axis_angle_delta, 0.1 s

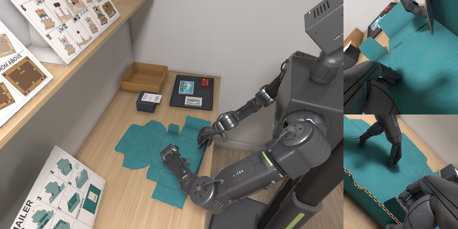R 370 -71 854, 0 0 -100, 99 11 0, 24, tips 13 15 104, 18 56 105, 3 48 105, -10 48 102, -24 52 92. L 485 52 813, 1 -2 -100, -26 96 -3, 81, tips 13 6 102, 18 -89 104, 3 -90 105, -11 -90 102, -24 -88 86. Base. Camera 252 688 1763, 27 -68 -69, -93 -38 1

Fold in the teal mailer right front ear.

right position: 0.2 0.0 0.0; rotation: 0.08 0.99 -0.07 0.1; gripper: 1.0; thumb: 0.0 0.9 -0.1; index: 0.0 -0.5 -0.1; middle: 0.0 -0.7 -0.2; ring: -0.1 -0.3 0.0; little: 0.1 -0.5 0.0
left position: -0.2 0.1 -0.8; rotation: 0.83 0.55 -0.07 1.5; gripper: 8.1; thumb: 0.1 0.0 0.0; middle: 0.0 0.3 0.1
base: 0.0 0.0 0.0
